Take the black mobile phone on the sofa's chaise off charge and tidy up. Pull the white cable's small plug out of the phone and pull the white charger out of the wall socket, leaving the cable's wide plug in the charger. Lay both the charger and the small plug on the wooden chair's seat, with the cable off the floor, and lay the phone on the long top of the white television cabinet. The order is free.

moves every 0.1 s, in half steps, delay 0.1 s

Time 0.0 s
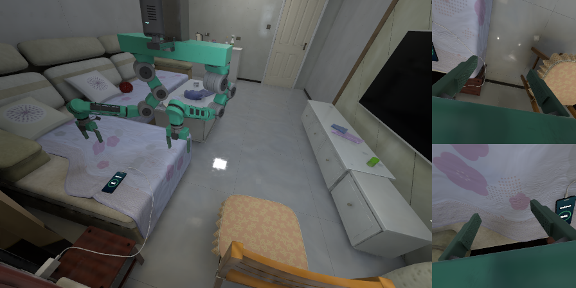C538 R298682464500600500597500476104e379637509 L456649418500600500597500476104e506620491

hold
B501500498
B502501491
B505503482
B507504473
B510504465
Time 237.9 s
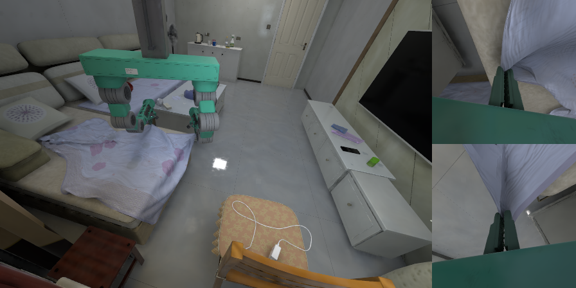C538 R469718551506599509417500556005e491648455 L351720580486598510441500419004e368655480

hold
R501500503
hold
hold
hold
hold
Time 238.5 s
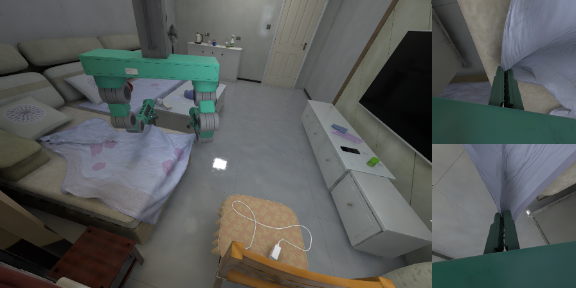C538 R469718552506599509417500555005e491648455 L351720580486598510441500419004e368655480

hold
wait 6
R512502504 L501500507
R527504504 L501502512
R544508506 L504504520
R555510507 L507506526
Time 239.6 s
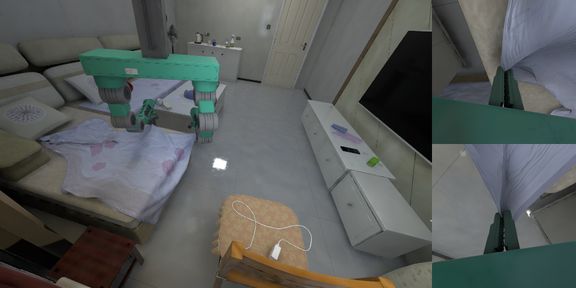C538 R472718552506599509417500555005e490648455 L351720581486598510441500419004e368655481

R558512509500502500500 L508506529
R555510510 L506508528
R547508508 L505506522
R538506505 L503502517
R521504504
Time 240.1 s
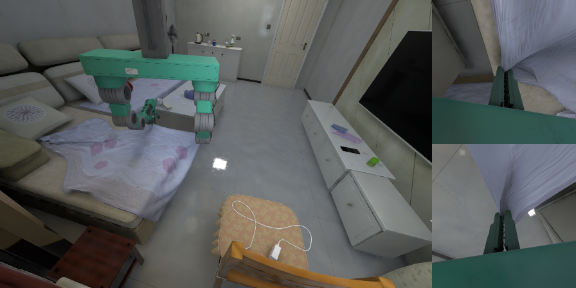C538 R485721553505599509417500556005e488649454 L352722587486599510441500419004e368653486

R508502502
hold
hold
L498500504
hold
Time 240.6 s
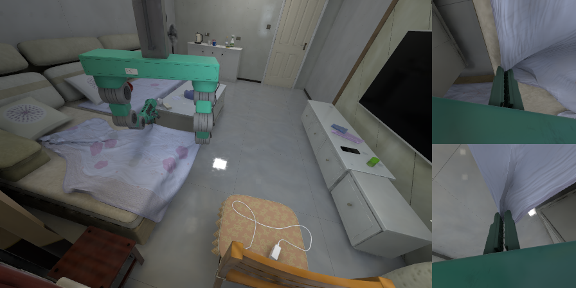C538 R487722553505599509417499556005e488649454 L353722587486599510441500419004e368653487

hold
hold
hold
hold
hold
hold
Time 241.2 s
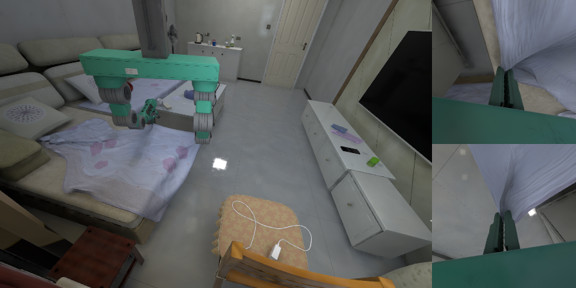C538 R487722553505599509417499556005e488649454 L353722587486599510441500419004e368653487

hold
hold
hold
hold
hold
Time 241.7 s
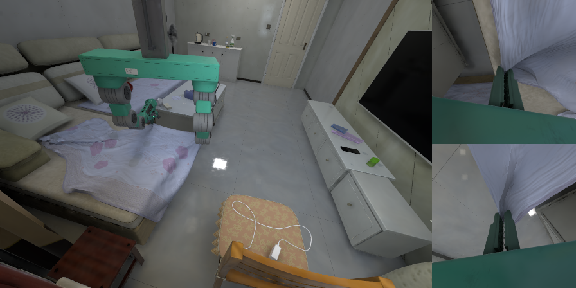C538 R487722553505599509417499556005e488649454 L353722587486599510441500419004e368653487

hold
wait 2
R495508502 L496500503
R486518502 L497504501
R476528504 L497510501
R471532504 L496514498
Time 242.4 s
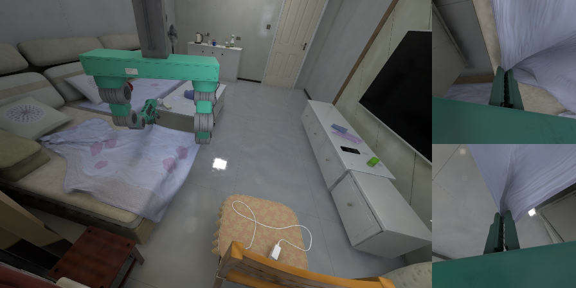C538 R485724554506599509417500556005e488649454 L353723587486599510441500419004e368653487

R471532504 L498512499
R477526502 L498506499
R487514503 L500504500
hold
R499500502
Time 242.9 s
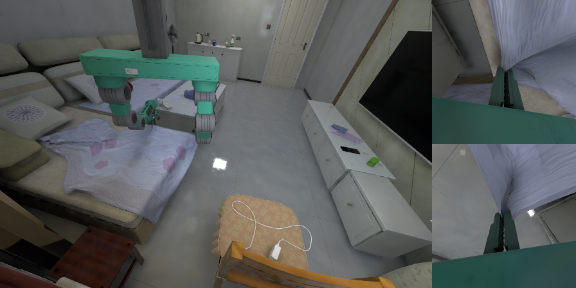C538 R480730554506599509417500556005e489651456 L352725587486598510441500419004e368653487

hold
hold
hold
hold
hold
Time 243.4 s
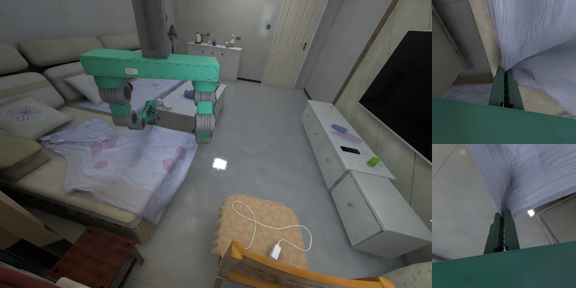C538 R480730554506599509417500556005e489651456 L352725587486598510441500419004e368653487

hold
hold
hold
R499500502500500500540 L499500502500500500540
R499500502500500500540 L499500502500500500540
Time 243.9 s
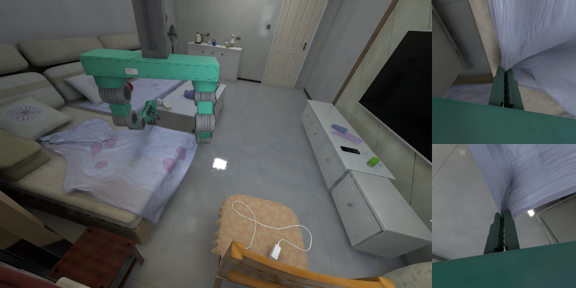C538 R480730554506599509417500556005e489651456 L352725587486598510441500419004e368653487

R499500502500500500540 L499500502500500500540
R500500500500500500540 L499498502500500500540
R500500500500500500540 L499498502500500500540
L500500500500500500540
L500500500500500500540
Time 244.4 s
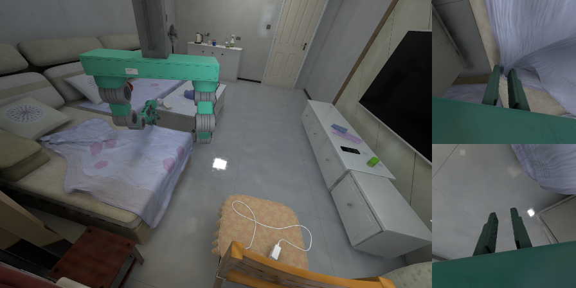C538 R480730554506599509417500556031e489651456 L352725587486598510441500419021e368653487

L500500500500500500535
L500500500
hold
hold
hold
